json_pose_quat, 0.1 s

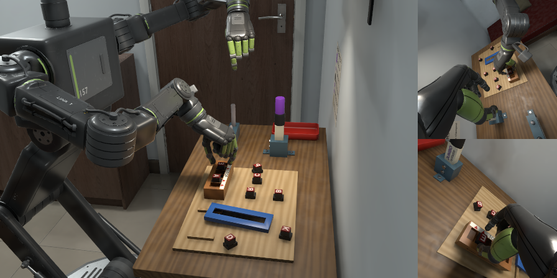R 442 46 65, 1 0 -100, 98 19 1, 19, tips 16 23 124, 15 70 125, 7 44 64, -10 41 58, -22 40 52. L 427 217 283, 0 1 -100, -34 94 1, 20, tips 15 -22 124, 15 -71 125, 7 -43 74, -10 -40 66, -21 -39 60. Base. Camera 807 -883 625, -35 82 -44, 93 37 -5
{"right": {"position": [0.442, 0.046, 0.065], "rotation": [0.003, 0.635, 0.773, 0.005], "gripper": 0.019, "thumb": [0.016, 0.023, 0.124], "index": [0.015, 0.070, 0.125], "middle": [0.007, 0.044, 0.064], "ring": [-0.010, 0.041, 0.058], "little": [-0.022, 0.040, 0.052]}, "left": {"position": [0.427, 0.217, 0.283], "rotation": [0.001, 0.174, -0.985, -0.005], "gripper": 0.020, "thumb": [0.015, -0.022, 0.124], "index": [0.015, -0.071, 0.125], "middle": [0.007, -0.043, 0.074], "ring": [-0.010, -0.040, 0.066], "little": [-0.021, -0.039, 0.060]}, "base": [0.000, 0.000, 0.000]}

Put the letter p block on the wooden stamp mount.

{"right": {"position": [0.451, 0.052, 0.082], "rotation": [0.003, 0.607, 0.794, 0.004], "gripper": 0.020, "thumb": [0.015, 0.022, 0.124], "index": [0.015, 0.071, 0.126], "middle": [0.007, 0.044, 0.070], "ring": [-0.010, 0.040, 0.062], "little": [-0.022, 0.039, 0.055]}, "left": {"little": [-0.022, -0.039, 0.059]}}
